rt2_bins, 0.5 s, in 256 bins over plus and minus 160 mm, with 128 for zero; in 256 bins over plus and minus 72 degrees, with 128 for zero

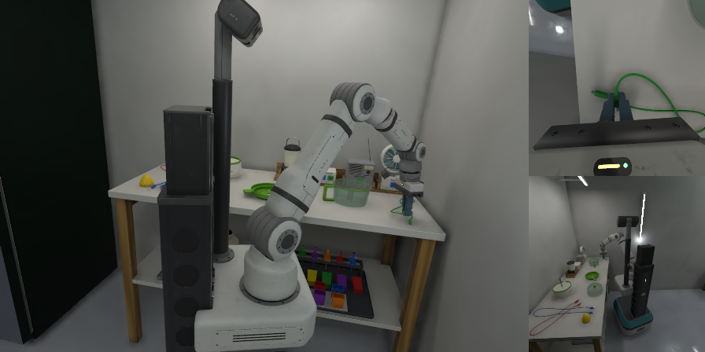R 589 247 32, 10 -4 -99, 8 100 -3, 7. Base. Camera -70 -689 452, 13 95 -30, 99 -12 6

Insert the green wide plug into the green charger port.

0 119 140 128 125 133 192 243 128 128 128
